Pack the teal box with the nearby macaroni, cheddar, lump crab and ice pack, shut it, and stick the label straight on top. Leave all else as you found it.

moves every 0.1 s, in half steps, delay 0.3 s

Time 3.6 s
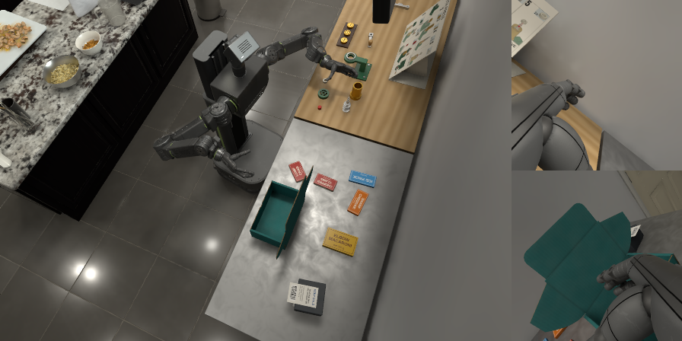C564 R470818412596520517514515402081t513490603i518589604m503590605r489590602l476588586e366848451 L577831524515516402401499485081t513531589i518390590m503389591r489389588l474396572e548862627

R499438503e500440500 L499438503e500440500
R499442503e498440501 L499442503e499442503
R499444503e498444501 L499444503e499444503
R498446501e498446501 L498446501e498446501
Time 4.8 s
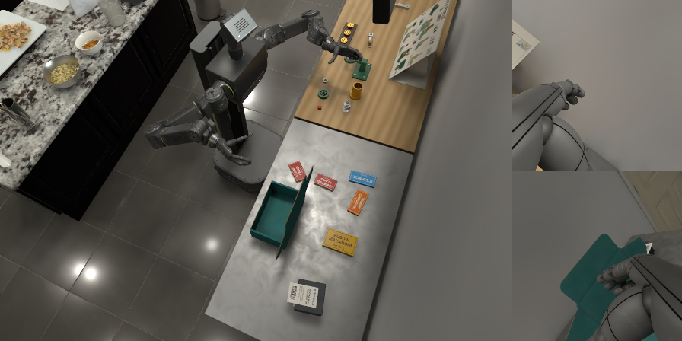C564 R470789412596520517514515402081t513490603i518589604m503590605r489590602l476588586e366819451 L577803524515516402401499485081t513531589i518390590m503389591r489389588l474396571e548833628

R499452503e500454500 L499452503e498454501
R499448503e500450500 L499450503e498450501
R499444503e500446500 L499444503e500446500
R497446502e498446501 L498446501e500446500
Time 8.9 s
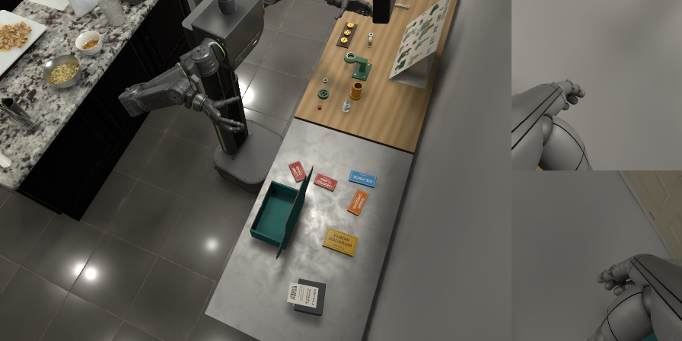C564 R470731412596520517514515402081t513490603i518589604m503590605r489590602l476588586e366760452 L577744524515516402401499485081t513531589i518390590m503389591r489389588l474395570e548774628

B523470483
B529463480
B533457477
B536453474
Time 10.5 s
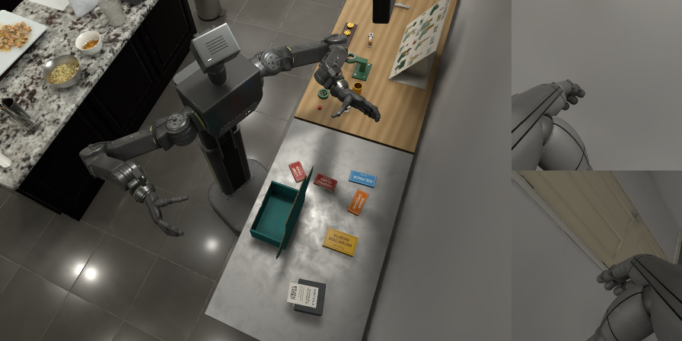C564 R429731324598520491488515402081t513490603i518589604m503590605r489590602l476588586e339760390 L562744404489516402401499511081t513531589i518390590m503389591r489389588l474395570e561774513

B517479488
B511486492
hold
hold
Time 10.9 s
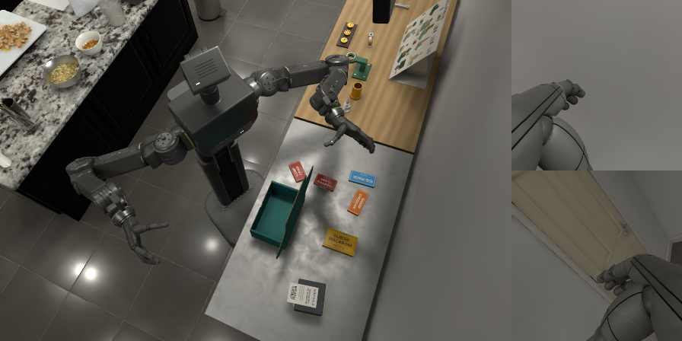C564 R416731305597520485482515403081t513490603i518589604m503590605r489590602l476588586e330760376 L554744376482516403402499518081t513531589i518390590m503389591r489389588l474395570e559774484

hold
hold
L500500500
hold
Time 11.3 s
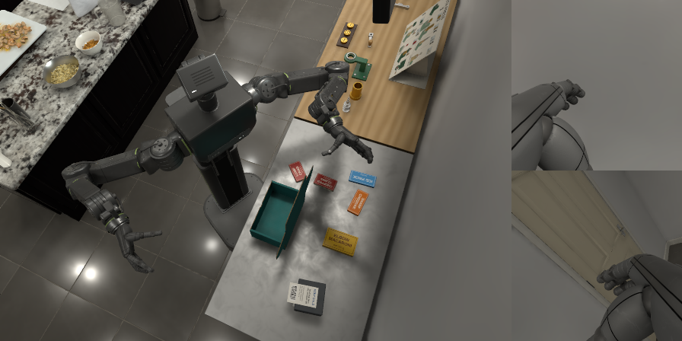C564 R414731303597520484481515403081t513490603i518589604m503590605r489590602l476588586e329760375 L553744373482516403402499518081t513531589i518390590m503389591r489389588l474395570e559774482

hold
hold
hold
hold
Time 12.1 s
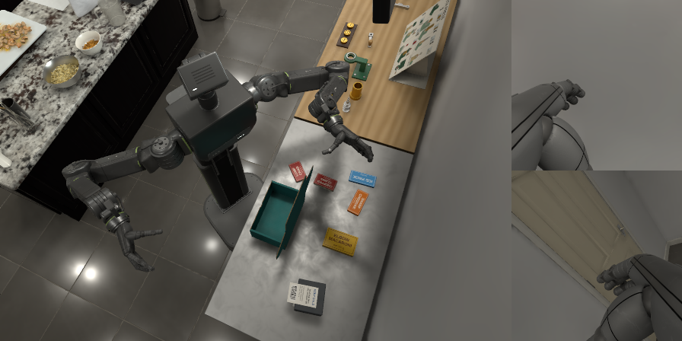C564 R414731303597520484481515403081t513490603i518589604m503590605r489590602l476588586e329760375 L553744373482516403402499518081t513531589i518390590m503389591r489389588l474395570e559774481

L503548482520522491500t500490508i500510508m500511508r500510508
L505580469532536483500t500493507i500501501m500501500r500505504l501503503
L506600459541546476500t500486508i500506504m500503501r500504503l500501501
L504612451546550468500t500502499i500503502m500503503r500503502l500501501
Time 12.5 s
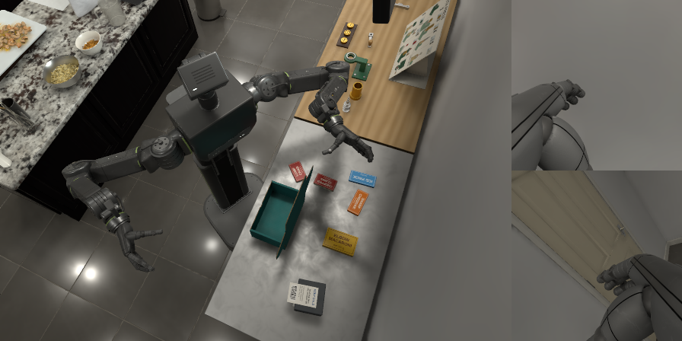C564 R414731302597520484481515403081t513490603i518589604m503590605r489590602l476588586e329760374 L553745372481517403402499519081t513531589i518391590m503390591r489390588l475396572e559774481

L501616446549550462500t500503498m500503503
L494616443550548459500t500503498i500502502m500503503
L490616443550546454500t500498501
L487616447549544450500t500485506i500508503m500506502
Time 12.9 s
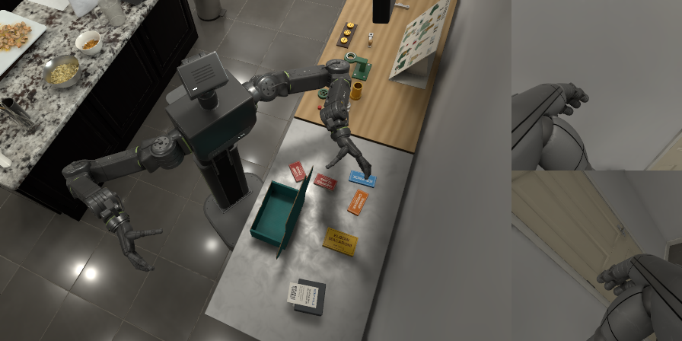C564 R414731303597520484481515403081t513490603i518589604m503590605r489590602l476588586e329760374 L553760366463540416409503542081t513519598i518398596m503396595r489397594l476402578e559774481

L486616453547544446500t500500501i500501500m500501501
L488620460546542445500t500494503i500504502m500502501
L492624467545542443500t501486504i500507503m500503501
L499632475540544442500t500504498i500498499m500499500
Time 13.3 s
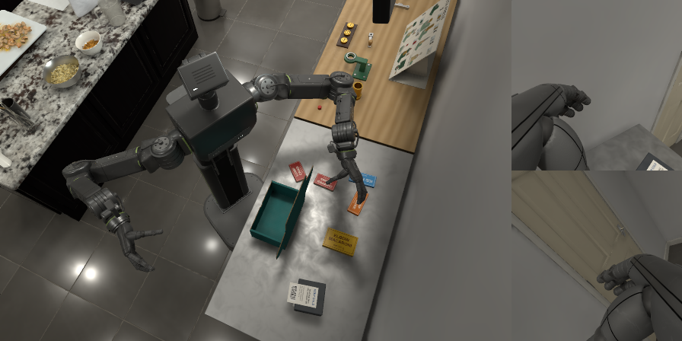C564 R415731302597520484481515403081t513490603i518589604m503590605r489590602l476588586e329760375 L552784356458574447428508569081t512516599i517403599m503401599r489399596l477403579e561780465

L503636482535546442500i500495498e491518445
L506640487530550440500e490520459
L508640490524552442500
L509638492517556443500
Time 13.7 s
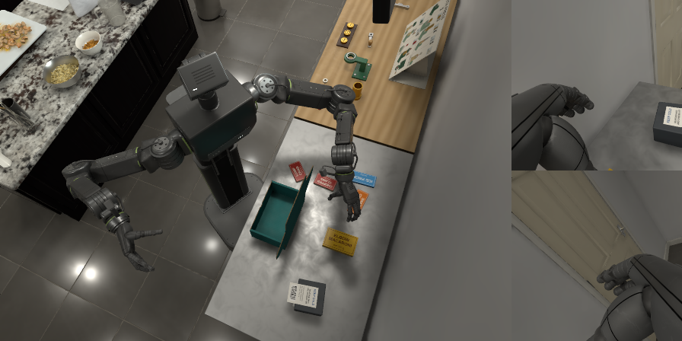C564 R414731302597520484481515403081t513490603i518589604m503590605r489590602l476588586e329760375 L552806351476595478450508586081t513513601i518405600m503402599r489399596l477403579e560784454

L509636492511558444500
L508632493505562446500
L506630490499562447500
L504622491495562452500
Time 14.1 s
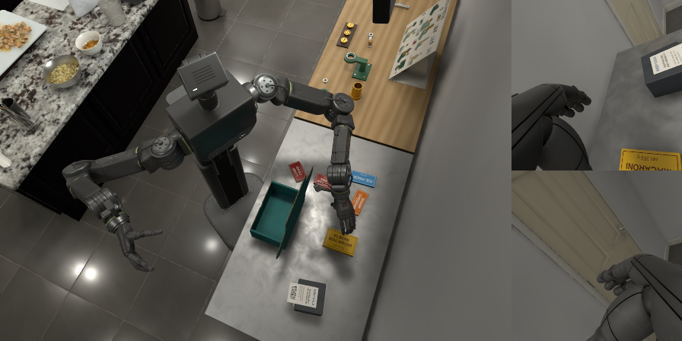C564 R414731302597520484481515403081t513490603i518589604m503590605r489590602l476588586e329761375 L554827350501600494476506597081t513521598i518400598m503400599r489399596l477403579e559787450

L501612490492558456500
L502590492490548464500
L501568495489538474500
L502540499494522485500
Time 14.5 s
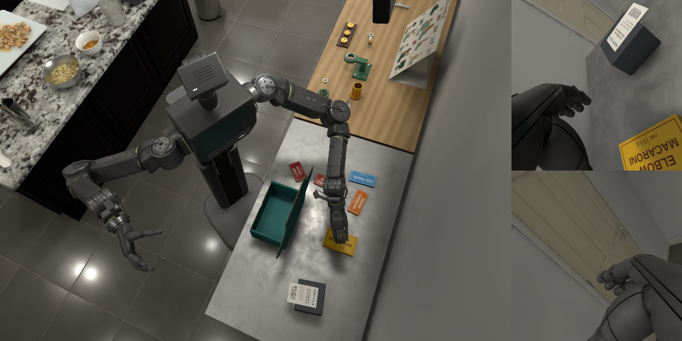C564 R414731302597520484481515403081t513490603i518589604m503590605r489590602l476588586e329761375 L556851347531595490518505598081t513521597i518400598m503400599r489399596l477403579e555795447

L500518500496512493500
hold
hold
L499498503
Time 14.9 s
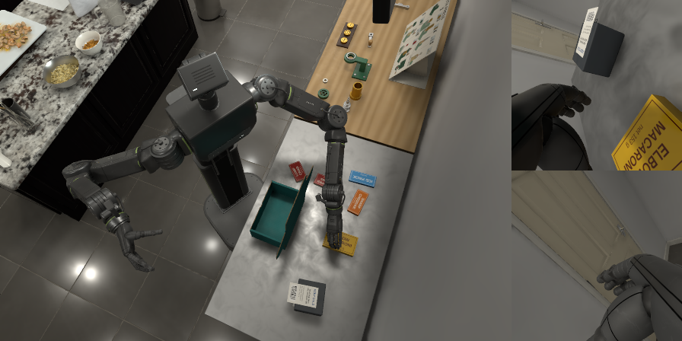C564 R414731302597520484481515403081t513490603i518589604m503590605r489590602l476588586e329761375 L557862346541588479538504592081t513521597i518400598m503400599r489399596l477403579e553797446

hold
L504508502
L512526497
L519548493500498500500
L524566490
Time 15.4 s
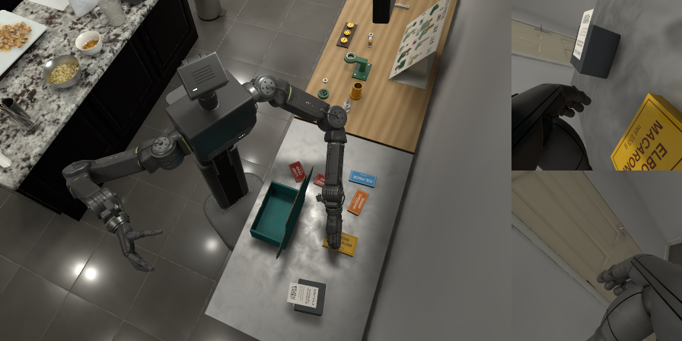C564 R414731302597520484481515403081t513490603i518589604m503590605r489590602l476588586e329761375 L557862346542588478540505592081t513521597i518400598m503400599r489399596l477403579e553797446

L523570491
L516564495
L509554499
L502544503
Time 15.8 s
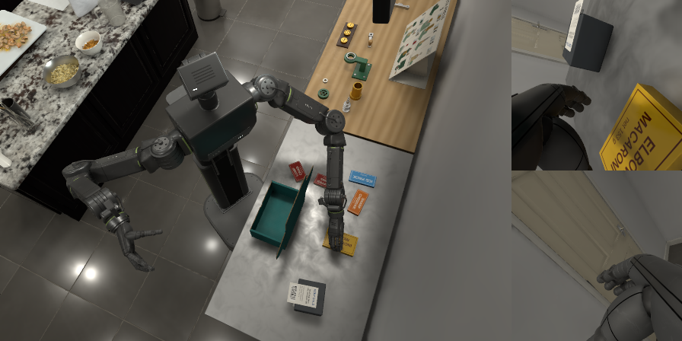C564 R414731303597520484481515403081t513490603i518589604m503590605r489590602l476588586e329761375 L560870344542588478539504592081t513521597i518400598m503400599r489399596l477403579e551799442

L500534504
hold
hold
hold
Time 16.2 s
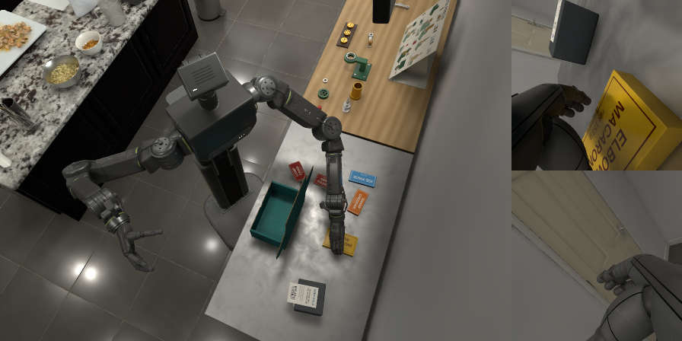C564 R414731302597520484481515403081t513490603i518589604m503590605r489590602l476588586e329761375 L562880344542588478539504592081t513521597i518400598m503400599r489399596l477403579e548803437

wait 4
L500498504
hold
hold
hold
Lt500498501i500503502m500503502r500503502l500503502
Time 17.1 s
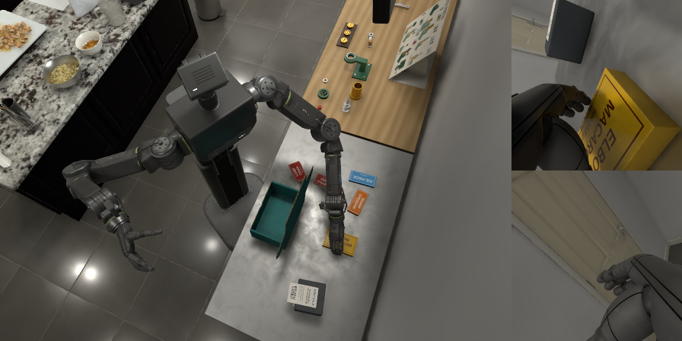C564 R414731302597520484481515403081t513490603i518589604m503590605r489590602l476588586e329761375 L562881344542588478539504592081t513521597i518400598m503400599r489399596l477403579e547803437

Lt500492504i500509505m500509505r500508505l500508506
Lt500488506i500512507m500512506r500512506l500510507
Li500512505m500512504r500512505l500511507
Li500503501m500511502r500511502l500506503
L499500503t500495502i500497499m500507501l500504502
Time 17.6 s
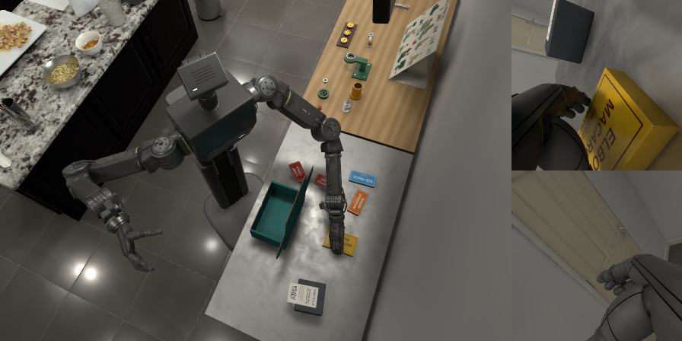C564 R414731302597520484481515403081t513490603i518589604m503590605r489590602l476588586e329761375 L562881344542588478539504592081t512519599i517403600m503403601r489402598l477408583e547803437

Lt501500500i500497499m500501500r500503500l500499500
Lt501494502i500502501m500502501
Lt501488503i500507502m500503501
Lt500484503i500508502m500505501
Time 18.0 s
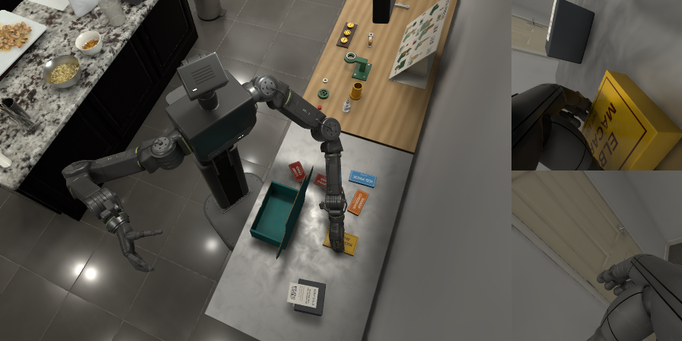C564 R414731302597520484481515403081t513490603i518589604m503590605r489590602l476588586e329761375 L562881344542588478539504592081t512511603i517410603m503414605r489416602l477418589e547803437

Lt501486503m500506501
Lt501486503i500509503m500510500r500503500l500501500
L499496503
L499480503
L500462504
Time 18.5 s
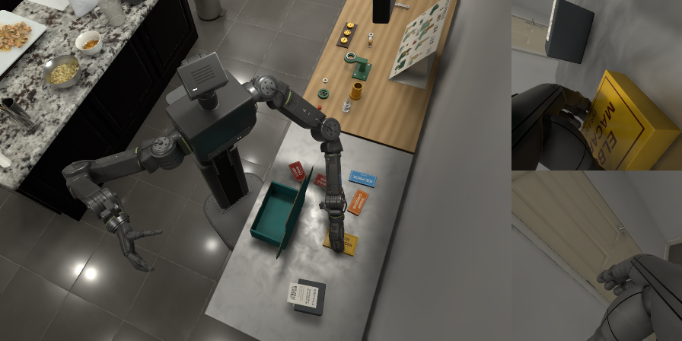C564 R414731302597520484481515403081t513490603i518589604m503590605r489590602l476588586e329761375 L562881344542588478539504592081t512507604i517411604m503413605r489416602l477418589e547803437

L501440502
L500428504e530466519
L499430503e527464514
L499442503t498484503i500508502m501508500l499497499e521470511
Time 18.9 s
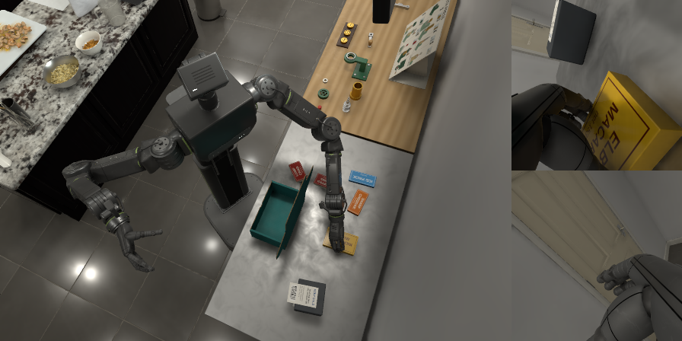C564 R414731302597520484481515403081t513490603i518589604m503590605r489590602l476588586e329761375 L562878344542588478539504592081t513509604i518412604m503414605r490419602l478422590e549802439

L499466503
L501482502
hold
hold
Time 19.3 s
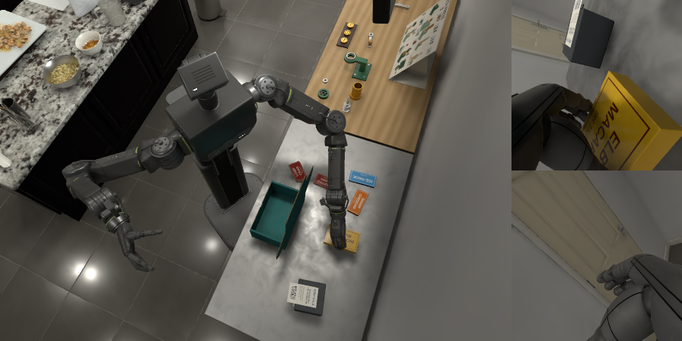C564 R414731303597520484481515403081t513490603i518589604m503590605r489590602l476588586e329760375 L561868344542588478539504592081t513509604i518412604m503414605r490419602l478421590e552797441

hold
hold
L488476512501506502500
L475450520504514502500
L459416529505524501500
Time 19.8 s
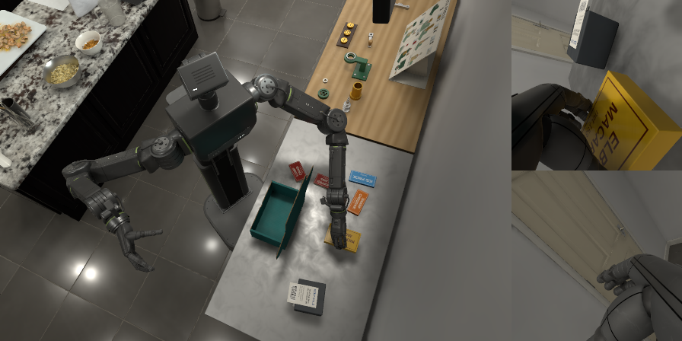C564 R414731302597520484481515403081t513490603i518589604m503590605r489590602l476588586e329760375 L562866344542588478539504592081t512508604i518412604m504414605r490419602l477419589e553796442

L448392533508532502500t500485503i499507502
L437372528511536503500
L433362512511538503500
L429360486509536504500
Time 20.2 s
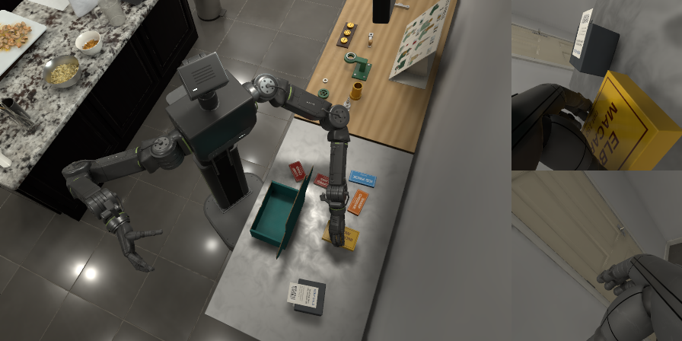C564 R414731302597520484481515403081t513490603i518589604m503590605r489590602l476588586e329760375 L557858347539589476546503589081t512508604i518412604m504414605r490419602l477419589e558789446

L429366458508532505500
L428378429504526507500
L427392408501520506500
L423408397500512507500e470466390
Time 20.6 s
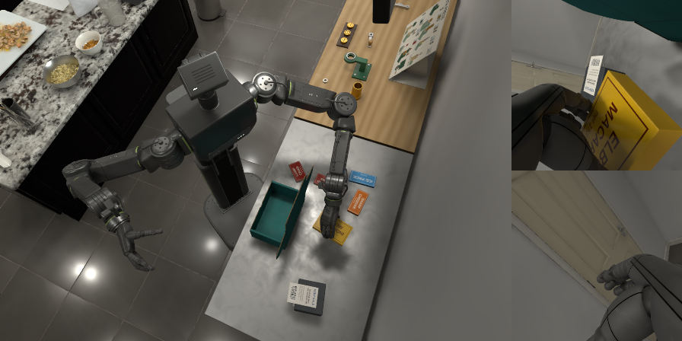C564 R414731303597520484481515403081t513490603i518589604m503590605r489590602l476588586e329760375 L548839348534590474561499579081t513508604i517411604m504414605r490419602l477419589e561779447

L415422392497506507500e458470383
L401434396494498506500e451476390
L388444406494494506500e444482398
L373456427491488505500e442484406
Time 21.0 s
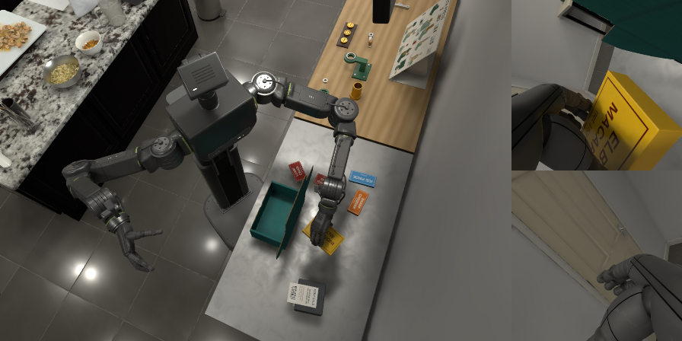C564 R415731302597520484481515403081t513490603i518589604m503590605r489590602l476588586e329760375 L535819331527592472571501570081t513508604i517411604m504414605r490419602l477419589e558771428

L360466448491484505500
L348480483489480504500
L346492515489478504500
L353506550490478503500
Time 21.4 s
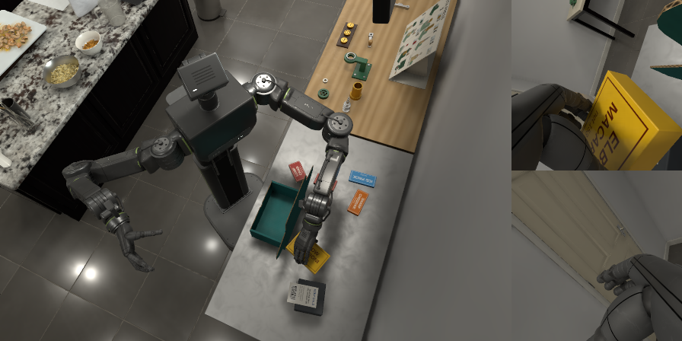C564 R414731302597520484481515403081t513490603i518589604m503590605r489590602l476588586e329761375 L519811317525592471569504572081t513508604i517411604m504414605r490419602l477419589e551769415

L368520579492478502500
L392536604493480500500
L415550620495480499500
L448564628496482498500
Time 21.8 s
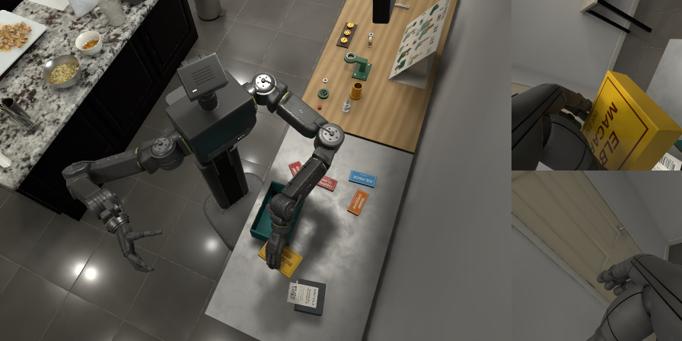C564 R414731302597520484481515403081t513490603i518589604m503590605r489590602l476588586e329761375 L494809315527591469560509579081t513508604i517411604m504414605r490419602l477419589e544770405

L479574633498484497500
L510584631501486495500e524560556
L533590627504488495500e533554571
L553594620506490494500e541544585
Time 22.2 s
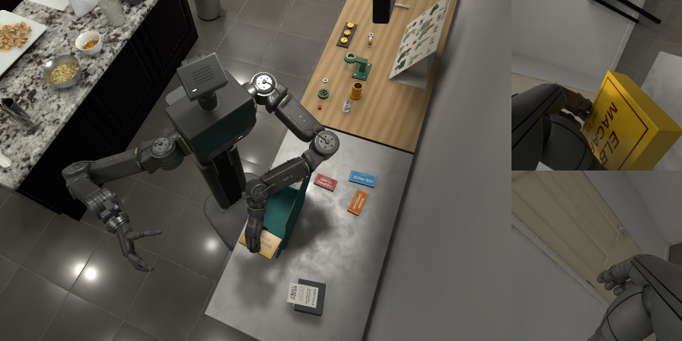C564 R414731302597520484481515403081t513490603i518589604m503590605r489590602l476588586e329761374 L478817333531590469551512585081t513508604i517411604m504414605r490419602l477419589e541780406

L565594613506492494500e545538596
L572590602505494492500e545528599
L570582591505496492500
L559566572504496495500t499486503i500507502m500509501
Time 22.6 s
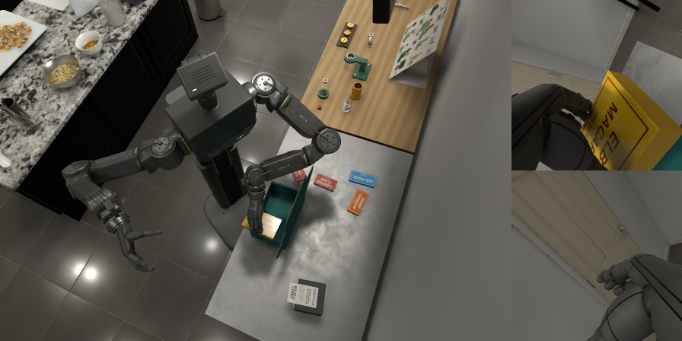C564 R414731302597520484481515403081t513490603i518589604m503590605r489590602l476588586e329760375 L481831353535589472544510589081t513508604i517411604m504414605r490419602l477419589e545790417

L545548552504496495500
L527526530
hold
L504502507
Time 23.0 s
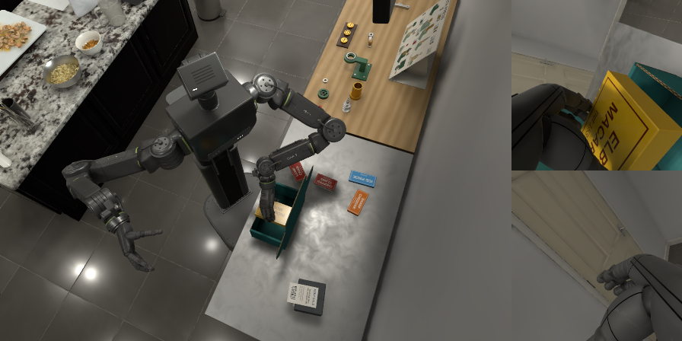C564 R414731303597520484481515403081t513490603i518589604m503590605r489590602l476588586e329760375 L492845369539589475542507590081t513508604i517412604m504414605r490419602l477419589e552794433

hold
hold
hold
hold
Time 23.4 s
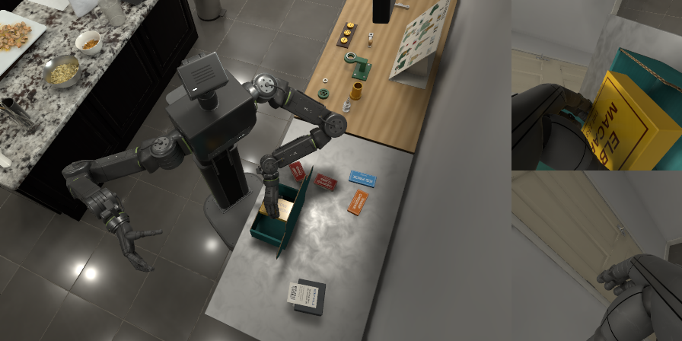C564 R414731302597520484481515403081t513490603i518589604m503590605r489590602l476588586e329760374 L495849373541588477541505591081t513509604i518412604m504414605r490419602l477419589e553794438

L499522503
L499546503500502500500
L499574503e484528505
L499588503e480534505
L499596503e477538504
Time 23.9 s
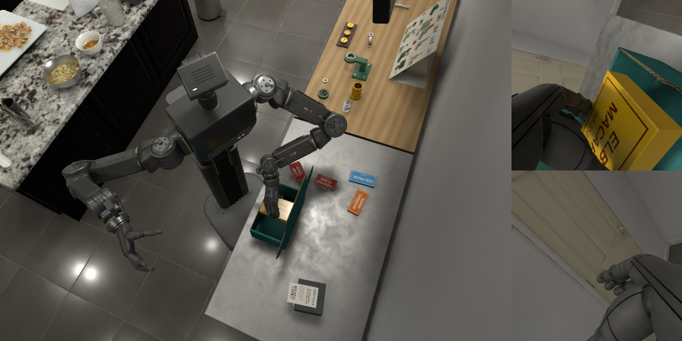C564 R414731302597520484481515403081t513490603i518589604m503590605r489590602l476588586e329760375 L495850373541588477541505591081t513509604i518412604m504414605r490419602l477419589e552796438

L500598504e474542506
L500590504e473538505
L500578504e474534504
L500560504e480526502
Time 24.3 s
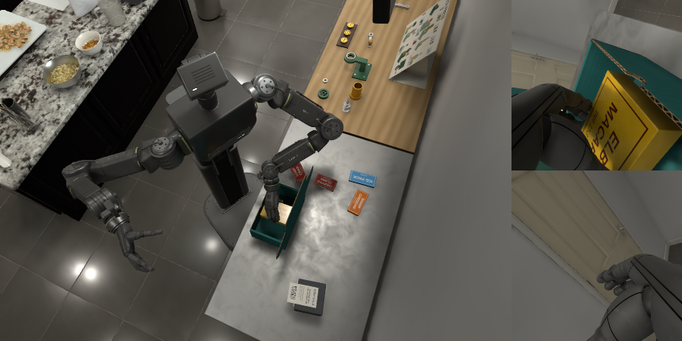C564 R414731302597520484481515403081t513490603i518589604m503590605r489590602l476588586e329760375 L495863372541588477542505591081t513509604i518411604m504414605r490419602l477419589e550800439

L500544504e484518500
L499524503
hold
hold
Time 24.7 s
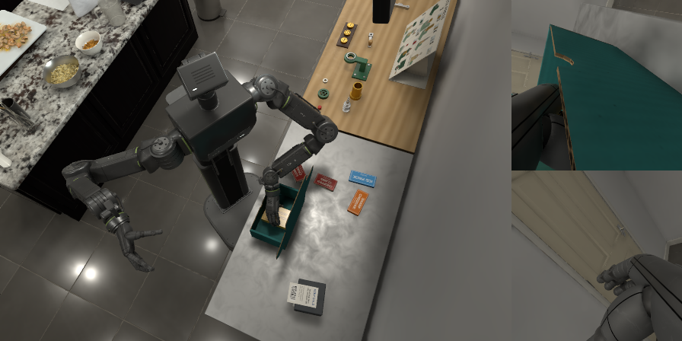C564 R414731302597520484481515403081t513490603i518589604m503590605r489590602l476588586e329760375 L495877373541588477542505591081t513509604i518412604m504414605r490419602l477419589e546806439

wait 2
Lt501493502i500503501m500505500
L502502503t500499500i500501500m500500501
Lt500501500i500499499m500499500r500499500l500499500
Lt500501500i500498499m500498500r500498500l500498499
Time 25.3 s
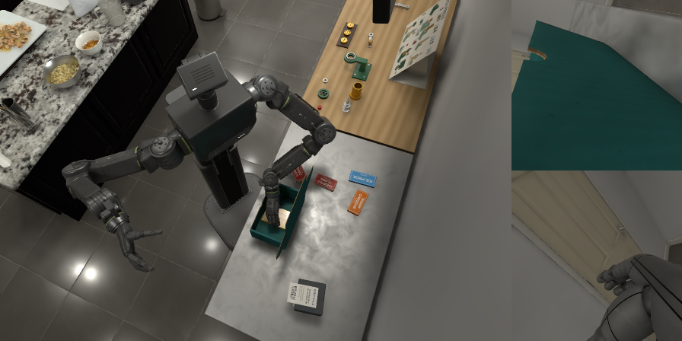C564 R414731302597520484481515403081t513490603i518589604m503590605r489590602l476588586e329760375 L495880373541588477542504591081t511509604i517411604m503414605r490419602l477419589e545807439

Lt500502499i500497498m500498499r500497500
Lt500502499i500497498m500497499r500496500l500497498
Lt500504498i500496498m500497499r500496500l500496498
Lt500504498i500499499
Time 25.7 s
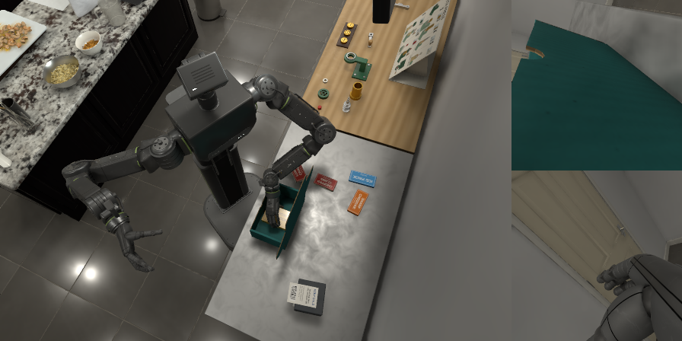C564 R414731302597520484481515403081t513490603i518589604m503590605r489590602l476588586e329760375 L495880373541588477542505591081t511511603i517410603m503412605r489418602l477418589e544807439

Lt500502499i500501501
Lt501501499m500497498r500496500l499496498
L499498503i500500501r500492498l500496498
Lm500498499
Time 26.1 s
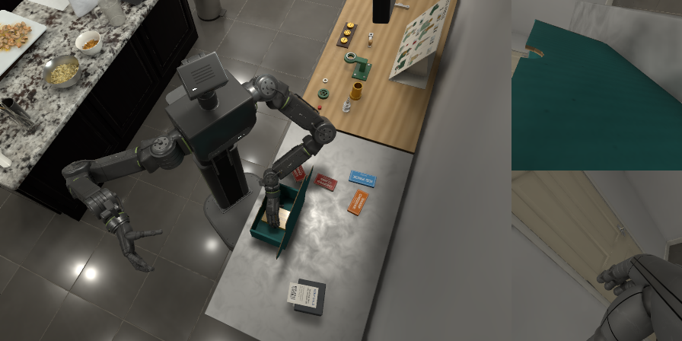C564 R414731302597520484481515403081t513490603i518589604m503590605r489590602l476588586e329760375 L495880373541588477542505591081t511516601i517407601m503409604r489414602l477415587e545807439

Lr500495498l500496498
hold
Ll499497498
hold
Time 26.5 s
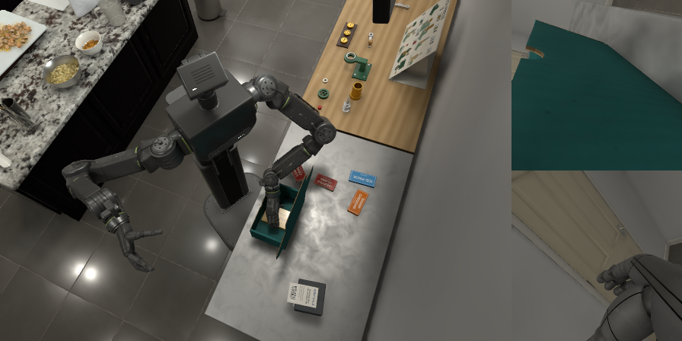C564 R414731302597520484481515403081t513490603i518589604m503590605r489590602l476588586e329760375 L495880373541588477542505591081t512516600i517407602m503406603r489406600l477411585e544807439

Ll500499499
Li500500499
hold
Lt500499501
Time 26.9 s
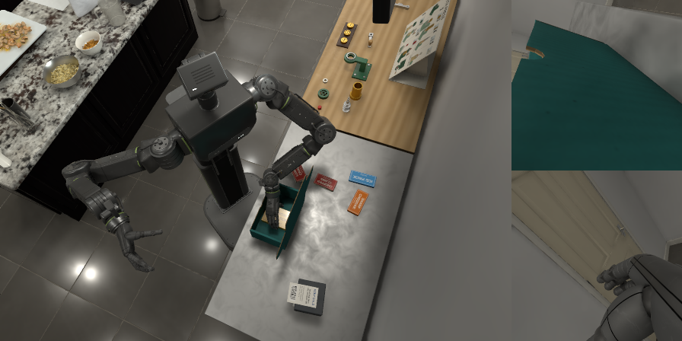C564 R414731302597520484481515403081t513490603i518589604m503590605r489590602l476588586e329760375 L495880373541588477542505591081t512515600i517407602m503406603r489405600l476408583e544807439

hold
hold
L501486502
L501464502
L501434502
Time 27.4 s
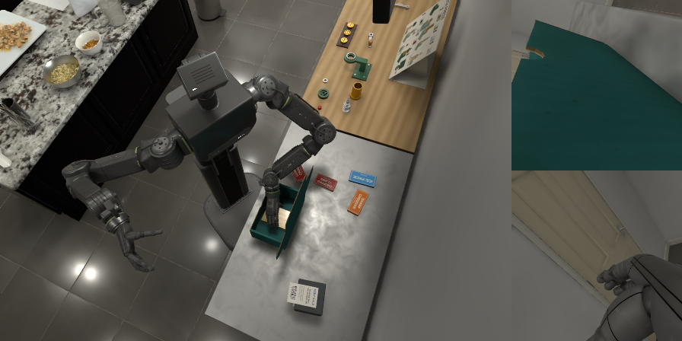C564 R414731302597520484481515403081t513490603i518589604m503590605r489590602l476588586e329760375 L495880373541588477542505591081t512515601i517407601m503406603r489405600l476408583e544807439

L501404502e530460496
L499382503e535450493
L502370503e536444490
L513384522499506503500e544438516
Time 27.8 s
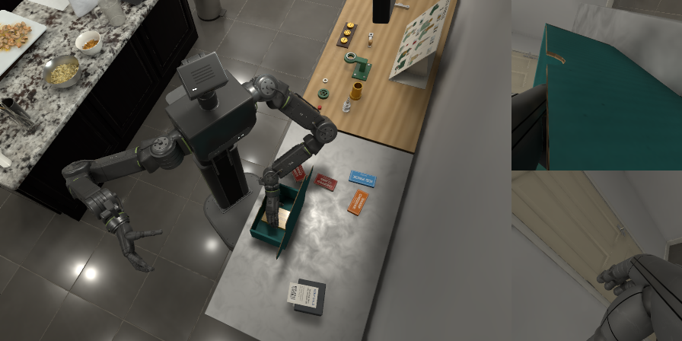C564 R414731302597520484481515403081t513490603i518589604m503590605r489590602l476588586e329760375 L495874372541588477542505591081t512515601i517407601m503406603r489405600l476408583e547804439

L536414553500516507500
L560452590500524512500
L578482616501528513500
L587500635501526513500
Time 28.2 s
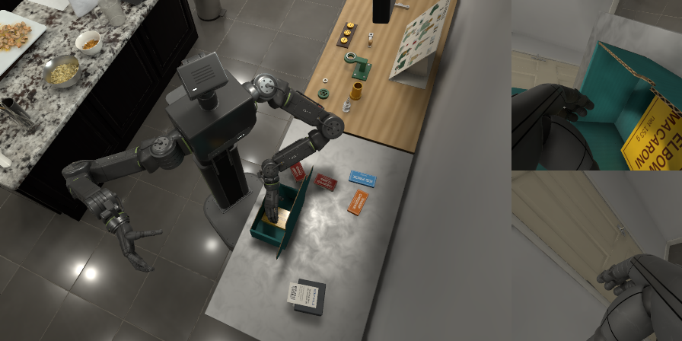C564 R414731302597520484481515403081t513490603i518589604m503590605r489590602l476588586e329761374 L496854374540589476543505590081t512515601i517407601m503406603r489405600l476408583e555794442

L587506639499522510500
L586508642500518507500
L585506640499514505500
L583504637498510504500
